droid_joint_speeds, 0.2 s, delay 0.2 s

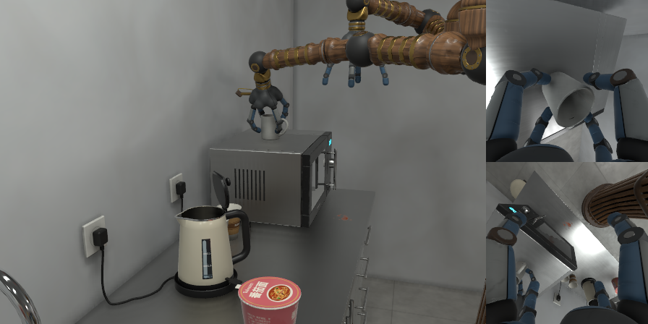R joints 79 104 -66 133 116 -97 -32, 451 -336 529, 0 0 -100, 0 100 0, 195, tips 0 -110 179, 109 0 179, 0 109 179, -109 0 179. L joints -50 95 109 37 -80 -76 145, 787 -366 354, 0 -48 -88, 71 -62 34, 91, tips 0 56 178, 55 0 178, 0 -55 178, -56 0 178. Torso joints 553. Camera 259 1452 644, 33 -92 -23, -94 -33 -2

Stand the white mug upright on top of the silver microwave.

[0.00, 0.00, 0.00, 0.00, 0.00, 0.00, 0.00, 0.00, 0.000, 0.000, 0.000, 0.000, 0.000, 0.000, 0.000, 0.000, 0.000, 0.000, 0.000, 0.000, -0.01, 0.03, -0.03, 0.02, 0.00, -0.04, 0.01, 0.44, 0.000, 0.041, 0.000, 0.036, 0.000, 0.000, 0.000, -0.039, 0.000, -0.040, 0.000, 0.001, 0.000]
